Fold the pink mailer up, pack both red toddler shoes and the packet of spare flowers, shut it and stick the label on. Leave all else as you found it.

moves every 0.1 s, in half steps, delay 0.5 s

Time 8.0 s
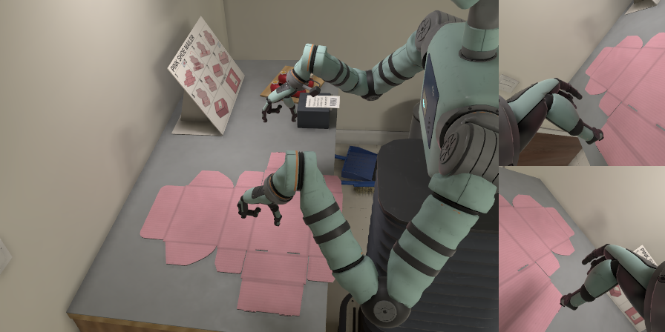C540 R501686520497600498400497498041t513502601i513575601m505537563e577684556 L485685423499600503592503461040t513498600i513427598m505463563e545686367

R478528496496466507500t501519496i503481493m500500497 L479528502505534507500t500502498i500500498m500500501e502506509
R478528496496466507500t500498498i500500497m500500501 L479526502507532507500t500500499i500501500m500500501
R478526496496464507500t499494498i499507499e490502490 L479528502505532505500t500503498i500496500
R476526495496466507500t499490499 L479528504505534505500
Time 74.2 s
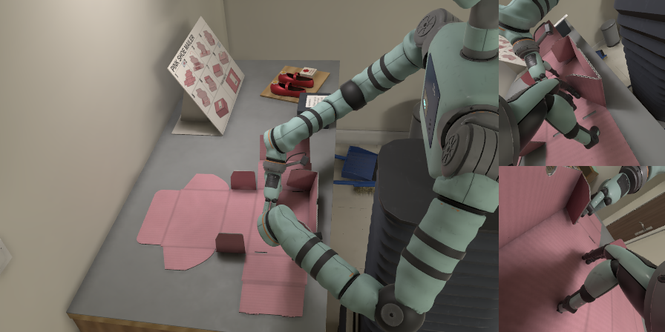C540 R493730473489599501473498404081t513490603i518589604m504589605e559681540 L508725435518598492497492400042t513498598i512423599m505463562e548686365

Rt501503501
Rm501496501 Li501500501
L500500498
hold
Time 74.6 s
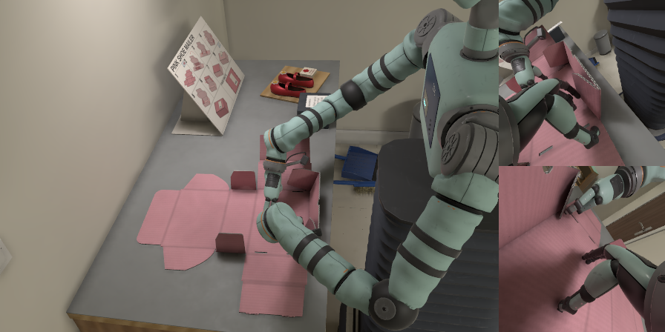C540 R493730474488599501473497404081t514491602i518589604m504590606e559681540 L512726438524597491492493401042t513498598i512423599m505463562e547687367

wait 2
Li500501500
hold
L479498502t500495494i500505494
L450496506i500505494
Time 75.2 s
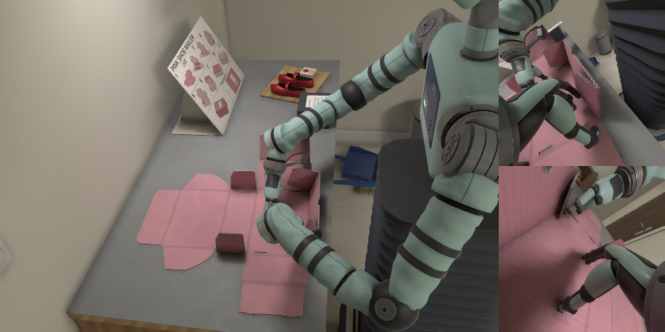C540 R493730473489599501473498404081t513490602i518589604m503589605e559681540 L512726438524597491492493401042t513498598i513423600m505463562e547687367

L429492506t500495495i500504494
L422490503t500496497i500504496
L420488494t500497500i500504499
L417486485502498502500t500493499i501508498m500500498
L437488469509492508500t501489499i502511497m500500497e487490503
L468496449515486515500t500499500i500501499m501500500e531514468
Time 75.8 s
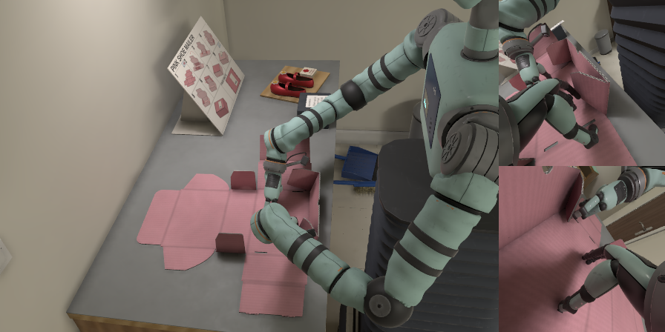C540 R493730473488599501473498404081t513491602i518589604m503589605e559681540 L507726438525597491492493401036t513494594i513428595m505463562e543686369

Rm501497501 L487502434518482520500t500504499i499495500m500500502e553522450
Rt500503500 L492502431518480520500m500500502e561522451
L494504429519480518500
L497506424517480518500
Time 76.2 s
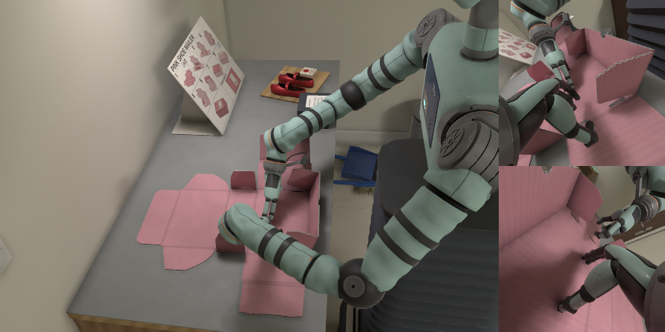C540 R493730473489599501473498404081t513491602i518589604m503589605e559681540 L489724437525597492493494400029t513490592i513433592m505463562e532680376

Rm502497502 L501506416515478515500
L504508409512476513500
L507514418510478510500
L505522436507486506500
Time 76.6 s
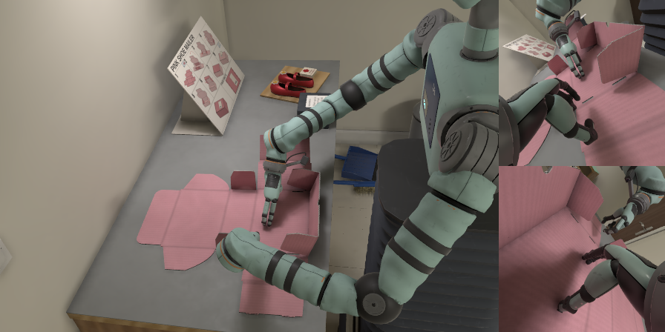C540 R493730473489599501473498404081t513490602i518589604m503589605e559681540 L483724423510599510507509401029t513489591i513432591m505463562e545684364

L502520462504492503500
hold
Rm502497503
L500500502
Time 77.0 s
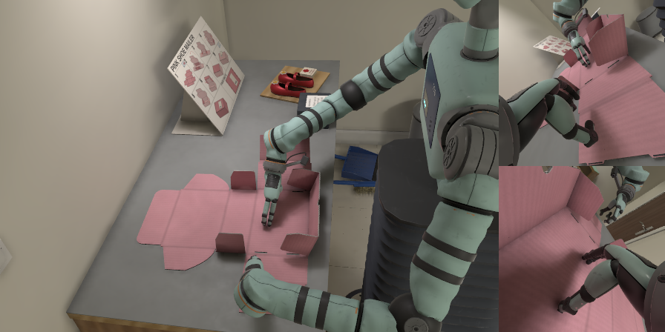C540 R493730473489599501473498404081t513490602i518589604m503590605e559681540 L483726404497598521523521405030t513490591i513431591m505463562e559686356

hold
hold
hold
hold
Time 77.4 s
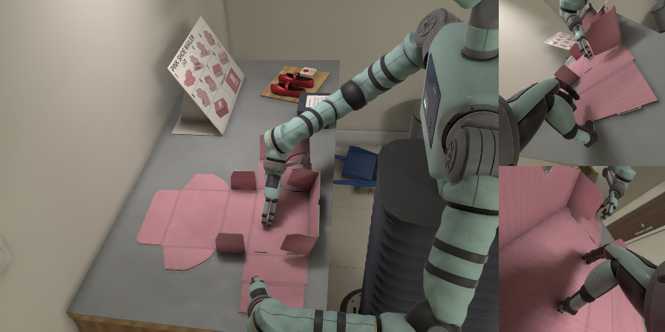C540 R493730473489599501472498404081t513490602i518589604m503590605e559681540 L484729397493597524527525407030t513490591i513431591m505463562e561687355

Rm502497501
Rt501503501
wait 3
Rm502498501
hold
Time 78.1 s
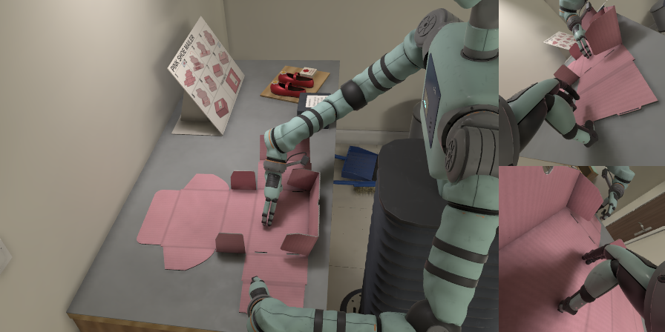C540 R493730473488599501473497404081t513491602i518589604m503590606e560681540 L484729398493597524527524407030t513490591i513431591m505463562e561687355

hold
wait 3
Rm503498502
Rt502503500
hold
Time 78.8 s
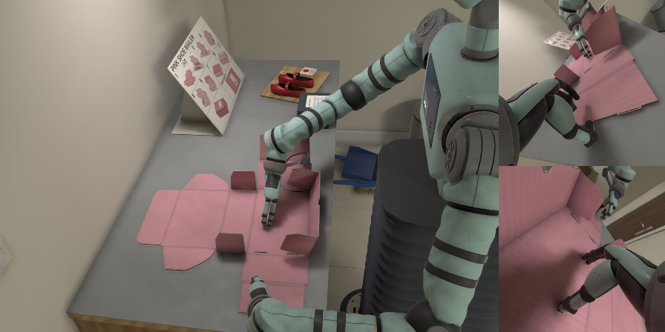C540 R493730473489599501472498404081t513491602i518589604m504590605e559681540 L484729398493597524527524407030t513490591i513431591m505463562e561687355

hold
Rm502498502
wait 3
Rt501503501
L500504500
L502518502
L503522507
L502512513
Rt501503500 L503508517
L500506518
L501506516t502499500
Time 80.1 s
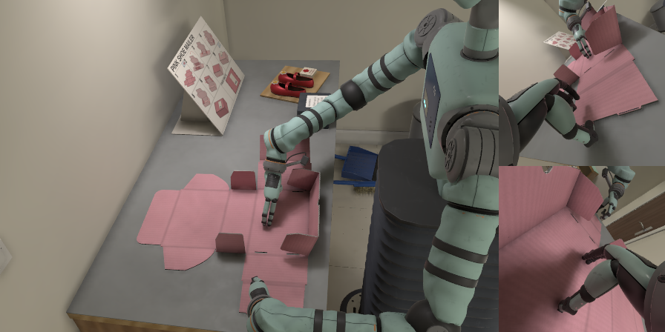C540 R493730473488599501472498404081t513491602i518589604m504590605e559681540 L484730398493597524527524407030t513490591i513431591m505463562e561687356

L499508514t503498500
L500508512
Lt504496499
Lt505496499
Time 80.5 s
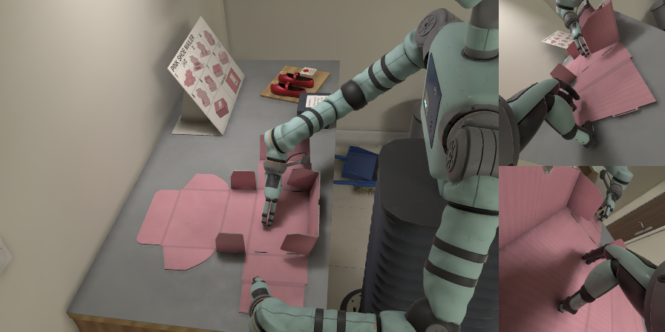C540 R493730473488599501472498404081t513491602i518589604m503590605e559681540 L484732399493597523527524407031t511491591i513431591m505463562e561688357

Rm503500501 Lt505495499
Rt502502500 Lt506495499
Lt506495499
Lt506495499
Rt502502501m504501501 Lt506494498
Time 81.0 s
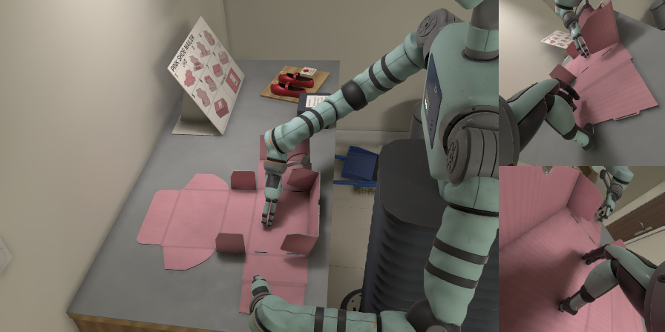C540 R493730473488599501472498404081t513492602i518589604m503589605e560681540 L484732400493597522527523407032t511492591i513431591m505463562e561688357

L501504515
Rt502503501 L501496516t506494498
L501484516t506495498
Rm502502502 L501472516502498500500e504502501
L500464520
Rm502503501 L503456527
Rm502505501 L503454533t503495497
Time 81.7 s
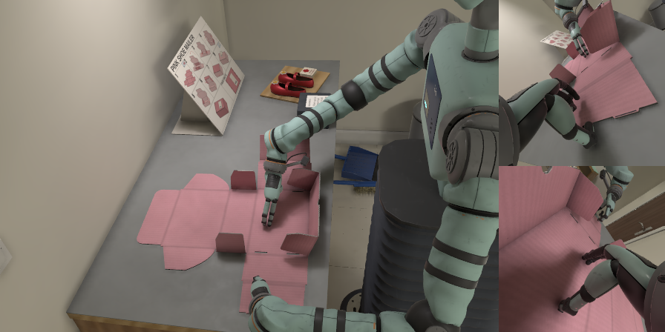C540 R493730473488599501472498404081t513491602i518589604m504589605e560681540 L484732400493597522527523406030t513490591i513431591m505463562e561688357

Rt501501500 L503458544
Rm502506500 L504462552
Rm502507500 L506470558t502497498
Rt502501500m502507500 L503480546t501499499
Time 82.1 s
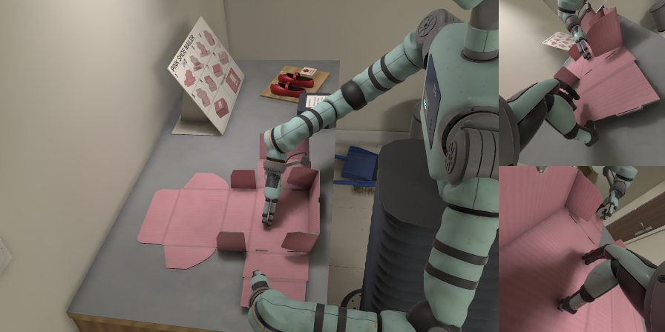C540 R493730473488599501472498404081t514492602i518589604m504587606e560681540 L484727401493597523527524407030t514490591i513431591m505463562e562688356

Rm502507500 L499484506t500502500
Rm502507500 L493492466t499503500
Rm501507500 L491516445t498504501e510498492
Rm501507500 L492542441t497504501
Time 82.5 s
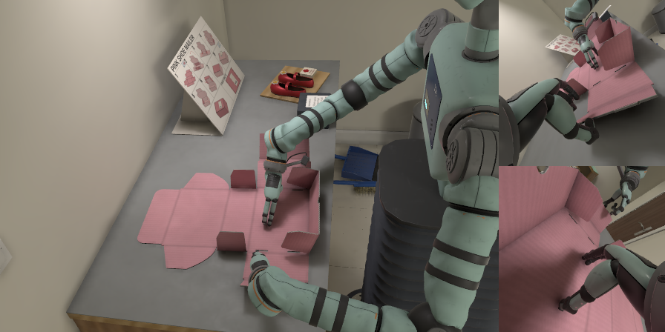C540 R493730473488599501472497404081t513492602i518589604m504587606e560681540 L485716408493597522527523407027t515487590i513431591m505463562e560685354

L494556450
Rm501508499 L495560464
L496558481
Rm500509499 L498550491
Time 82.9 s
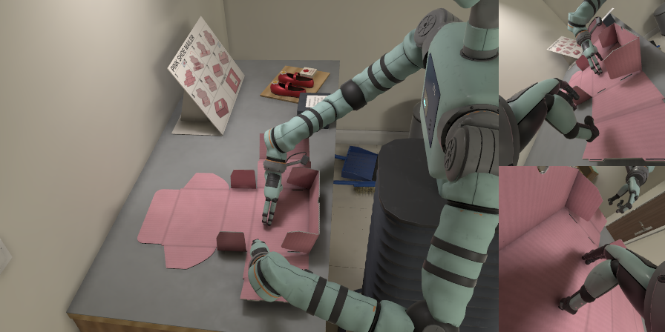C540 R493730474489599501472498404081t514493602i518589604m504588606e559681540 L485713408493597523527524407026t515486590i513431591m505463562e560685353

L498528498
hold
hold
hold
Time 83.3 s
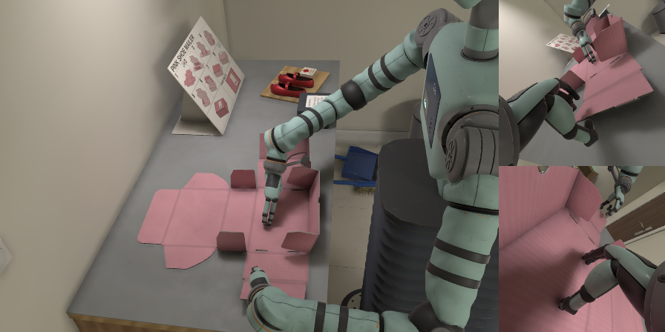C540 R493730474488599501473498404081t513493602i518589604m504588606e559681540 L484724399493597524527525407029t513489591i513431591m505463562e562686354

hold
hold
Rt503501500
hold
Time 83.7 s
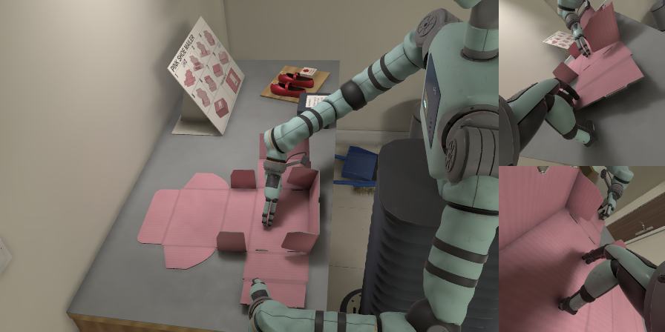C540 R493730474489599502473498404081t513493602i518589604m504590605e559681540 L484731398493597523527524407030t513490591i513431591m505463562e562688356

Rm500507500
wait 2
Rt503500501m500506500
hold
Lt500498500i500502500
Rm500505500 L502500511t501495500i501505500
L505500524
L506500530500498500500t501495500i501505500
L506498530i500505500
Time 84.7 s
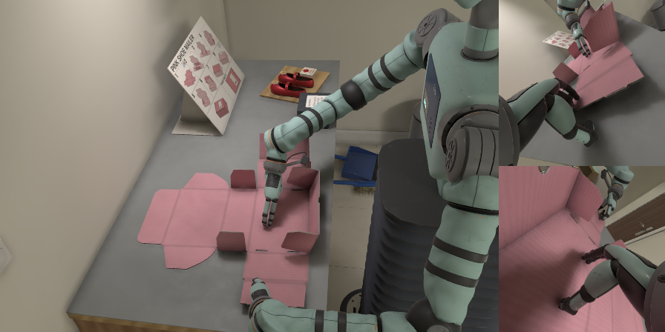C540 R493730474489599501473498404081t513493602i518589604m503591605e559681540 L484731398493597523527524407030t513490591i513431591m505463562e562688356

Rm500504500 L505492517506502501500i500505500
L503484505514506503500i500505500
L502480498518508504500t500499500i501505500
L503482496516510503500t500498500i500505500
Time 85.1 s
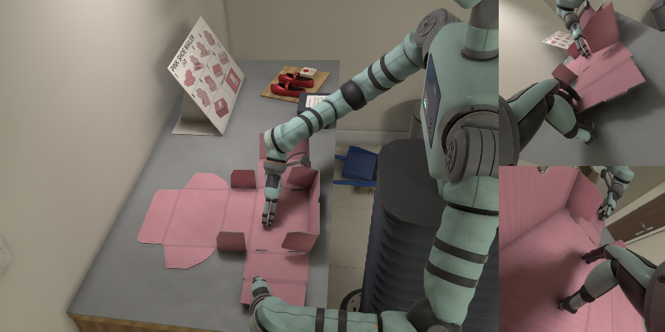C540 R493730473489599502473498404081t513493602i518589604m503591605e559681540 L485731401493597523528524407023t513486591i514436591m505463562e563689357

Rm500503500 L502482498516510503500t500496500i500505501
L502482498516508503500t501495500i501505501
L502488498510506502500i501505500
L500496500t501496500i501506500
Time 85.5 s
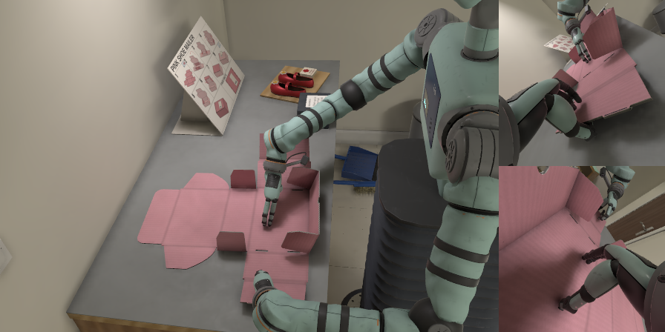C540 R493730473489599502473499404081t513493602i518589604m503591605e559681540 L486730404492596528526529408018t514483591i514441591m505463562e563689358

Rt504501500 Lt500496500i500506500
Rm501502500 Lt500496500i500505500
Lt500496499i500506499
Lt500500499i500501499
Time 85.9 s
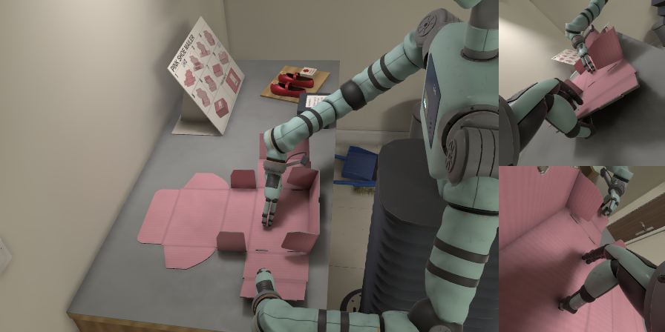C540 R493730473489599502473499404081t513493602i518589604m503591605e559681540 L487725404492591541518542411011t514479591i515447592m505463562e563689357

Lt500498498i501503498m500500499
L500494502t500495497i501505496m500500497
Rm500501501 L502472513490500498500t501492496i502507495
L501446525478500496500t501493497m500500497e490484480
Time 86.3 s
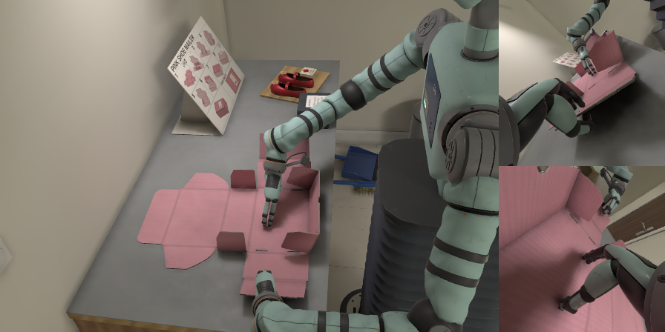C540 R493730473489599502473499404081t513493602i518589604m503591605e559681540 L487725404492591541517542411004t514475591i515453592m505463562e563689357

Rm500501502 L503436537473500494500t501492497i501508497m500500497e478478479
L505438546471500494500e465472481
L506444550471500494500t501492497m500500497e454468487
Rm500500501 L505448556473500492500t502491496e445468497
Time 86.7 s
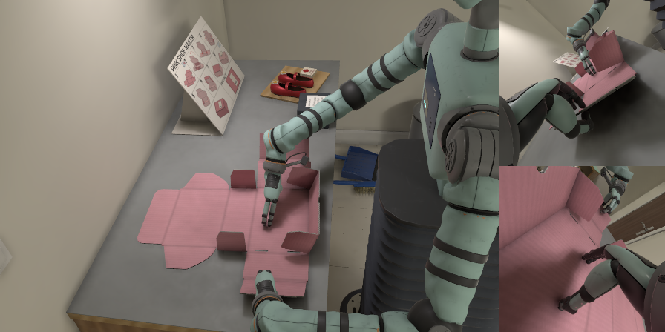C540 R493730473489599502473499404081t513493602i518589604m504591604e559681540 L487724405492591540517541410001t514473590i516456590m505463560e563688356

Rm500500501 L504454560475500493500t502490496e437470508
L505458564476500495500t503490496m500500498e435472517
L506468571476500495500i500503498e432476531
L505478575477500493500t504489495i500502499m500500498e432478543
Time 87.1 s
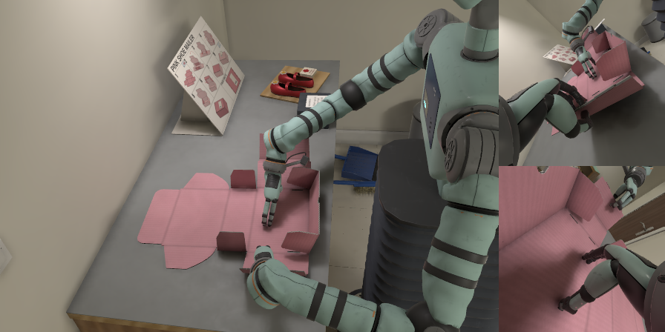C540 R493730473489599502473499404081t513493602i518589604m503591605e559681540 L488713411495597522518523404000t514472590i517459590m505463558e558684353

Rm501500501 L504490578479500494500i500501500m500500498
L505498576483498494500t505488494m500500498
Rt504501500 L502504549491498496500
Lm500501499
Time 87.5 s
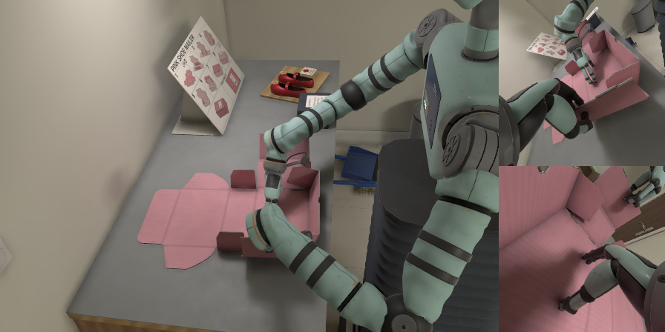C540 R493730473488599502473498404081t513492602i518589604m503590605e559681540 L490702425499600499519499402000t513474591i517462589m505461557e541676356

Rm502499501 L495508503
hold
hold
Rm502498501
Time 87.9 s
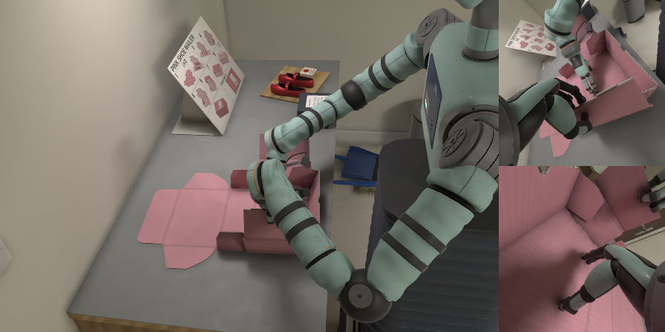C540 R493730473488599502473498404081t513493602i518589604m503591605e559681540 L492698440502598482519482403001t512474591i517463589m505458557e529671366

L496510499t505489495
Rm502498502 L495510487507498497500t502495498i500501500m500501500
L491510472511498498500t500501500i500499500m500500501
Rm502497502 L491512462515500499500
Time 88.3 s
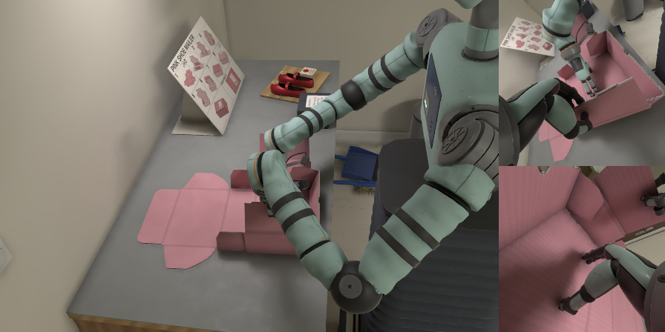C540 R493730473488599502473498404081t513493602i518589604m503591605e559681540 L492698441502598482519482403001t512474591i517462589m505457557e528671367

L492510460516500501500t500502500i500498501
L493508462514498501500t500502499i500497501m500500499e540518475
L494508468514500501500t500504500i500495502m500501500
L495508473514500501500t500509500i499485502m500504502
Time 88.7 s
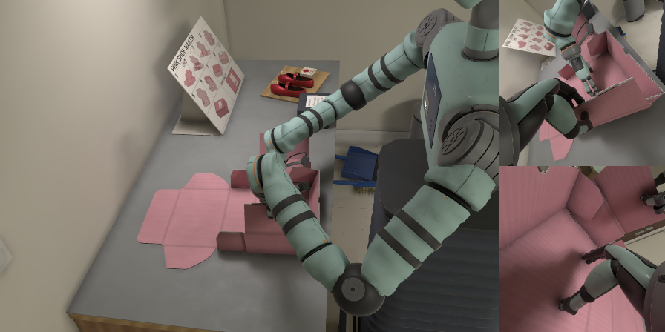C540 R493730473489599502473498404081t513493602i518589604m503591605e559681540 L492698439502599484519484403002t512474591i517462589m505457557e529671366

L497506473514500503500t500515500i498480501m500504503
Rm501497501 L497506473514500503500t500517502i497478500m500503502
L497506473514500503500t500513505i496483499m500502502
L497496475516500503500t500507505i497490500m500502502
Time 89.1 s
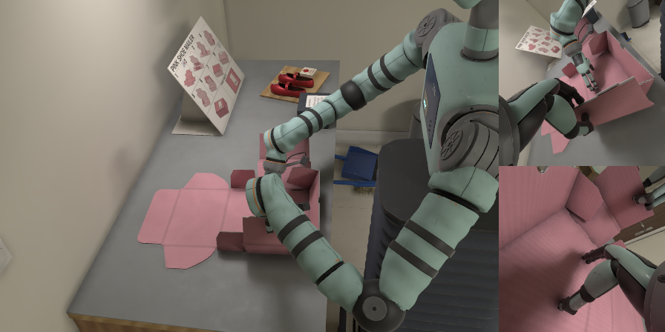C540 R493730473489599501473498404081t514492602i518589604m504590605e559681540 L490700431501600496519496402007t512477590i517459590m505457557e539675358

Rm501496502 L498478481520500504500t500502504m500502502
L500454492520500504500
Rm500496502 L501434506518500504500t500498499
L500448510512500502500e495496497
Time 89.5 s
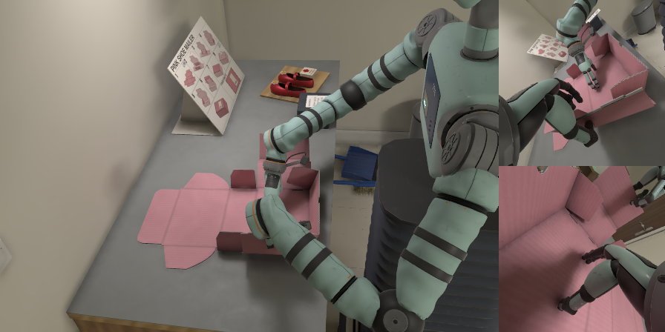C540 R493730473489599501473498404081t514492602i518589604m504590605e559681540 L490702425499600507519507402033t512494593i515436591m505461560e546678354

L499478504t500497497
Lt500496496
Lt500495496
hold
